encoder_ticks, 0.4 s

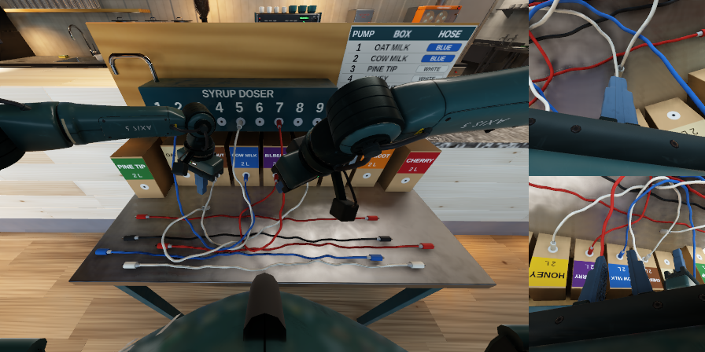R joints 117 37 -98 131 -96 69 -113, 382 -49 1044, 42 25 -87, -52 85 -1, 26. L joints 102 34 -107 96 -84 89 -146, 473 182 936, -4 18 -98, 44 89 15, 0. Torso joints 367. Base. Head 0 41. Camera 114 0 1303, 75 0 -66, 0 -100 0
3377,2470,933,3544,959,2838,761,26,3213,2435,828,3135,1093,3065,384,0,367,0,0,2048,2049,2518

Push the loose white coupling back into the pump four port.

3376,2472,933,3545,958,2837,760,26,3160,2403,790,3022,1068,3019,301,0,367,0,0,2048,2049,2518
